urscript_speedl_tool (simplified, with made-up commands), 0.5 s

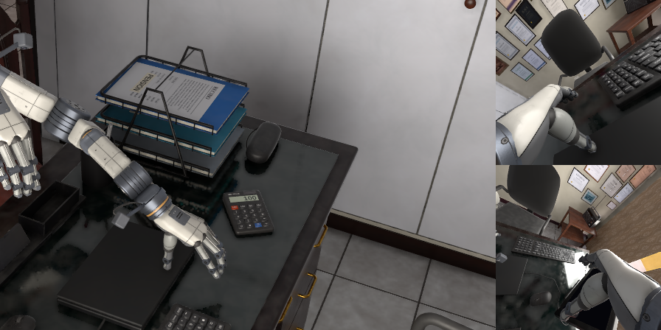R -303 811 1062, 0 100 0, 70 0 -71, 96, tips 15 -12 123, 21 106 124, 4 106 125, -13 107 122, -28 104 102. L 1 1161 1228, 21 97 -8, -92 22 33, 96, tips 16 8 124, 21 -106 124, 4 -106 125, -13 -107 122, -28 -104 102. Camera 1212, 6 58 81, 99 -10 0

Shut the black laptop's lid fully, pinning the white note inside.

right: speedl(in_tool([0.000, 0.000, 0.000, 0.00, 0.00, 0.00]), a=5)
right: rq_move(0)
right: set_thumb([0.000, 0.000, 0.000])
right: set_index([0.000, 0.000, 0.000])
right: set_middle([0.000, 0.000, 0.000])
right: set_ring([0.000, 0.000, 0.000])
right: set_little([0.000, 0.000, 0.000])
left: speedl(in_tool([0.000, 0.002, 0.013, 0.00, 0.00, 0.00]), a=5)
left: rq_move(1)
left: set_thumb([-0.001, 0.008, -0.002])
left: set_index([0.000, 0.000, 0.000])
left: set_middle([0.000, 0.000, 0.000])
left: set_ring([0.000, 0.000, 0.000])
left: set_little([0.000, 0.000, 0.000])
